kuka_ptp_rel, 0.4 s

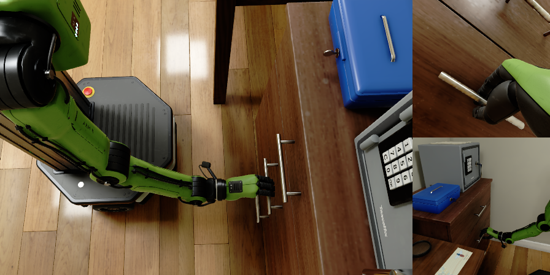R joints 7 9 44 40 9, 559 -249 441, 80 -1 -60, 60 -1 80, 1, tips 15 37 124, 21 55 125, 4 51 125, -13 54 123. Torso joints 459. Camera 371 -454 1503, 1 33 -95, 100 -4 -1

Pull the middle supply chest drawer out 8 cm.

PTP_REL {A1 -2.01, A2 0.12, A3 2.78, A4 -0.73, A5 0.13}
GRIP(0.0)
SET_thumb({thumb_x 0.6, thumb_y 8.7, thumb_z -3.4})
SET_index({index_x -0.9, index_y -3.7, index_z -1.2})
SET_middle({middle_x 0.0, middle_y -1.8, middle_z -1.0})
SET_ring({ring_x 0.1, ring_y 0.4, ring_z -0.4})
